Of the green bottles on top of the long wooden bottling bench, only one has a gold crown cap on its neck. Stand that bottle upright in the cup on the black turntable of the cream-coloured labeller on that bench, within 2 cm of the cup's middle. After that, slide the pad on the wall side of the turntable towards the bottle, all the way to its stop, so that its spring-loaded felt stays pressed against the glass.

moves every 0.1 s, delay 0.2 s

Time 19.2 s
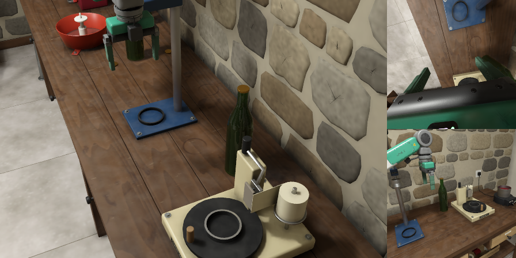C540 R460652497500600500590500543110e421621569

hold
R500499499
R500497497499501499500
R500493492498503498500e496499495
R499488487496505497500e493497491
R497482482495506497500e490496487
R496478479494508496500e487495485
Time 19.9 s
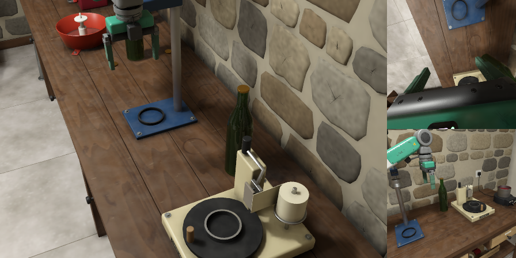C540 R460650495502600498591499541110e419621567

R494474476493509495500e483494482
R492472474492511494500e479493480
R489471473492512494500e475493479
R485472474492512494500e470493478
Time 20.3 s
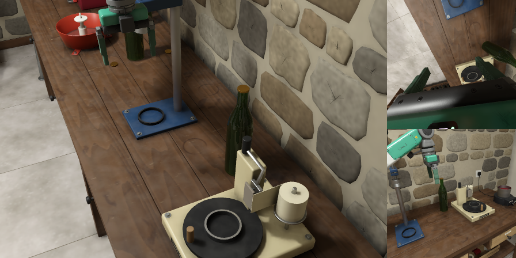C540 R459642488506599490595498532110e415619562

R481473476493512494500e465492479
R476477479494513494500e460491480
R471483482495513495500e456490483
R467490486497512496500e451491486
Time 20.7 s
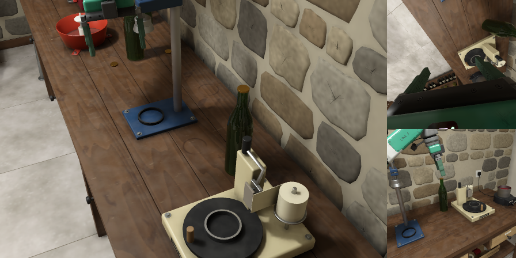C540 R453631478511597478598493516110e404616553

R463498492499512498500e449490489
R459506498501513499500e447491494
R456514503503513499500e445491499
R454521509506513499500e446491504
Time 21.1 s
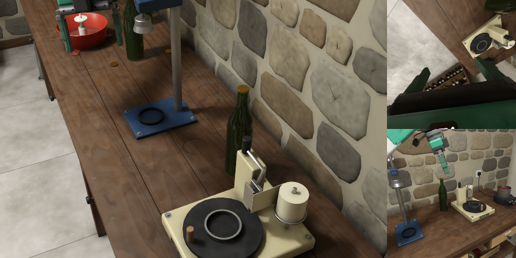C540 R441627472511595471599488499110e386612548

R452526515508513500500e448492509
R451529521509514501500e449492513
R453532525510514501500e453493516
R455532528510514501500e457493518
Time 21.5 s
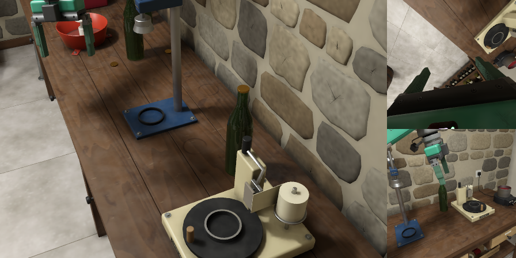C540 R423634475507597475597488480110e364609549

R459531530511513501500e462494519
R463528530510512501500e468494518
R470524528509510501500e474495516
R476519524508508501500e480496514
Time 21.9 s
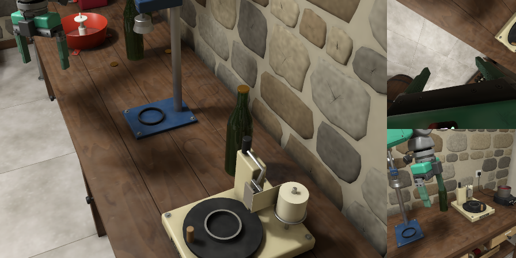C540 R403648488501599489591494458110e344606558

R482514519506506500500e486498511
R488509512504504500500e491498507
R494505506
R499501502
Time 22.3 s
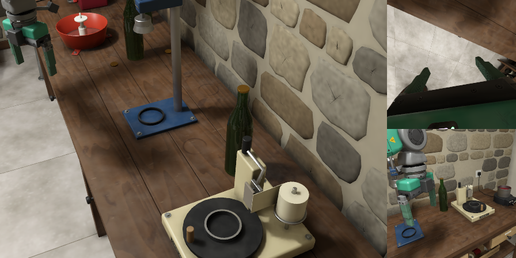C540 R394655496500600498586499449110e338605562

R501499500501500500500
hold
hold
hold
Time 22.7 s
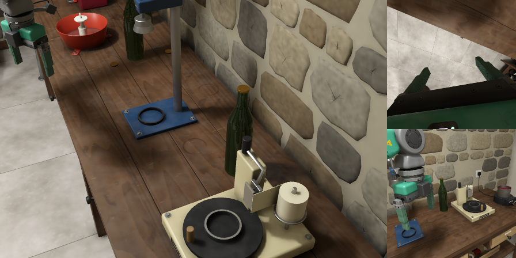C540 R393656498500600500585500448110e337605563

R500496500e499495500
R500489500e499488501
R500480500e499480501
R500474500e500476500
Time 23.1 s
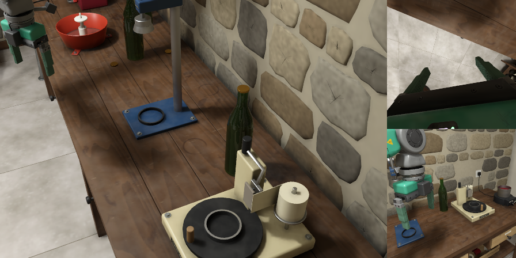C540 R393654498500600500585500448110e337603563

R500471500e499475499
R500474500e499477500
R500478500e500478500
R500478500e500478501
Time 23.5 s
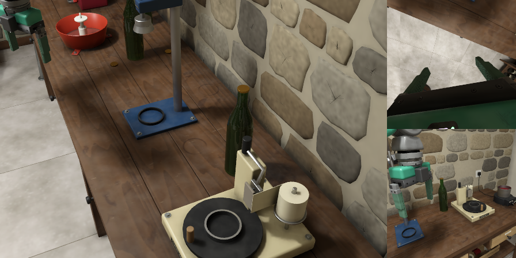C540 R393644498500600500585500448110e337595563

R500478500e500477500
R500477500e500477500
R500477500e500477500
R500480500e500478501
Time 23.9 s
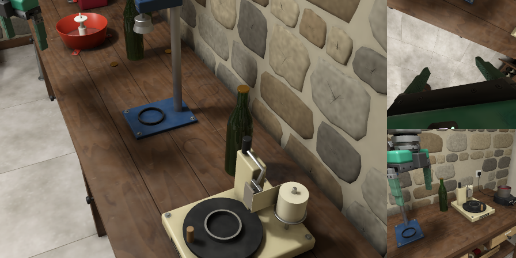C540 R393635498500600500585500448110e337586563

R500487500e501482502
Re500490501
hold
hold
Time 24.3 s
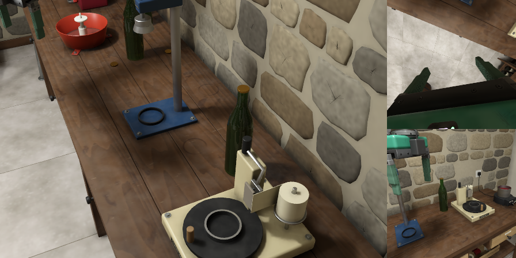C540 R393628498500600500585500448110e337577563

hold
hold
hold
B502500503
B507500511
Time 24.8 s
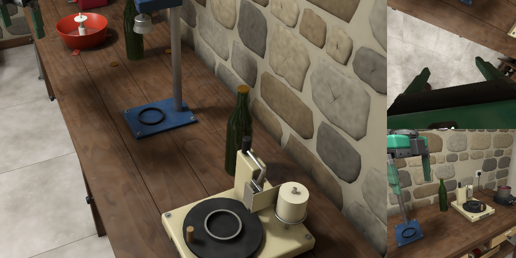C540 R393629498500600500585500448110e337577563

B514500521
B522499532
B529499542
B536498551
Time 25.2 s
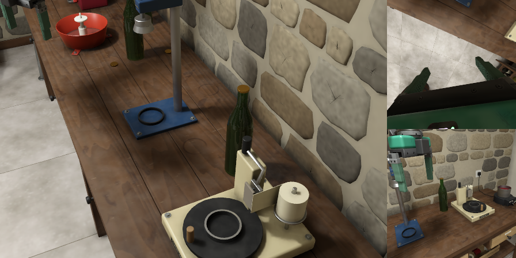C540 R401629494500600500588500452110e341577556

B543496560
B548493567
B553491573
B557487578
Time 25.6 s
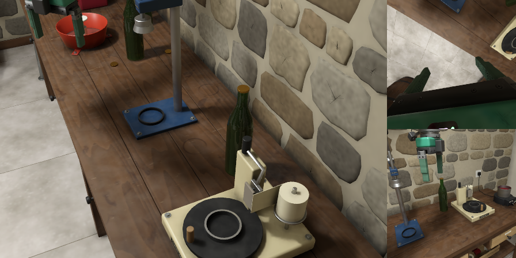C540 R422629483500600500594500465110e352577540

B559483582
B559479584
B560476586
B558472585
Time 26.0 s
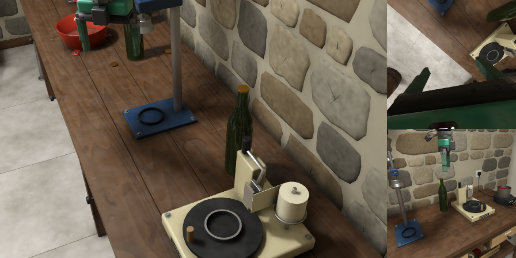C540 R461629469500600500599500490110e382577504

B555469584
B551467582
B545466577
B539466570
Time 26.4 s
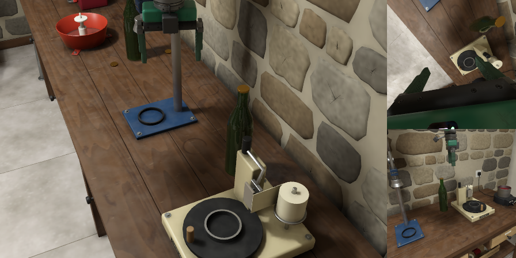C540 R495628461500600500599500514110e410577476

B534468564
B529471557
B523475548
B517480539
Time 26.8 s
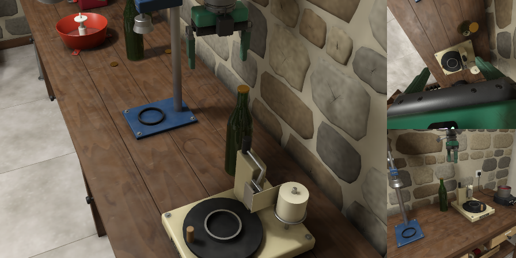C540 R516628459500600500595500530110e427577461

B511485529
B507490518
B503496508
hold
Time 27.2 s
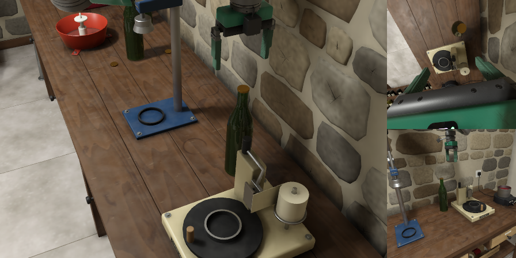C540 R527628460500600500592500540110e441577451

hold
hold
hold
R502511509500500500470
R503522518
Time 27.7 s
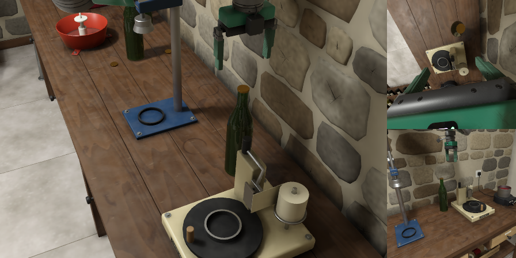C540 R527628460500600500591500540110e442577451

R505534528500499500500
R505538530
R506541534500499500500e508516517
R506540534e509514516
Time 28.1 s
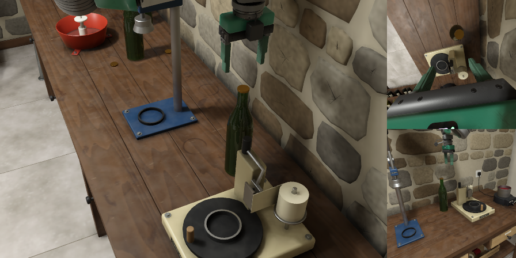C540 R528636466500600500591500541080e443581454

R505533527
R503524520
R502512510
R501505504
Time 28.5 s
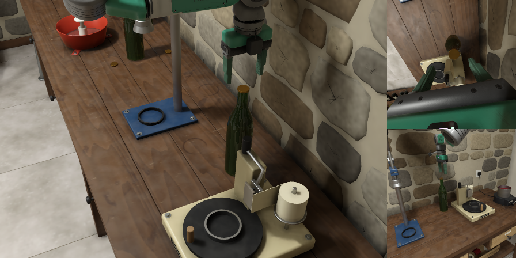C540 R531653479499600500591501542080e447588462

hold
hold
hold
R500513500
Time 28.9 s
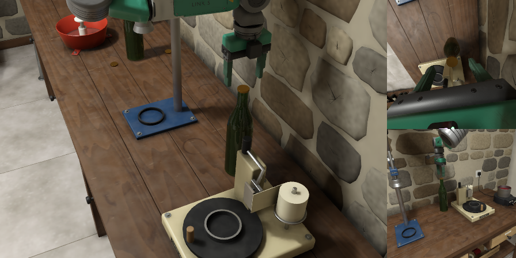C540 R531655481500600500591500542080e447588462

R501526499
R500535500
R500535499e503506508
R500532500
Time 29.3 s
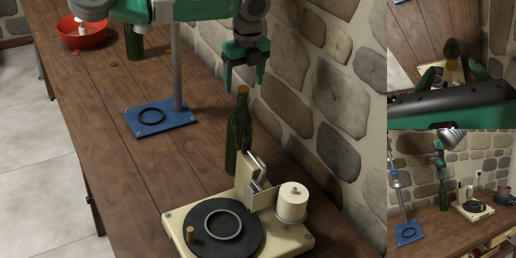C540 R531661481499600500591500542080e448590464

R501525500
R500515500
hold
R500501500
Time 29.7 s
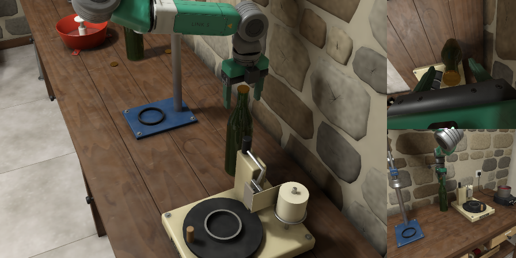C540 R531674481499600500591500542080e449592468

hold
hold
R500500500500499500460
R500500500500499500460
R500500500500500500460
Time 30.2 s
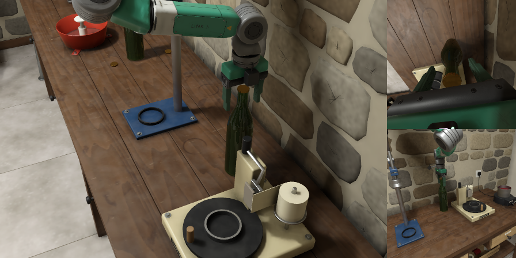C540 R531674481500600500591500542077e449592468

R500500500500500500460
R500500500500500500490
R500500500500500500490
R499494499500500500490
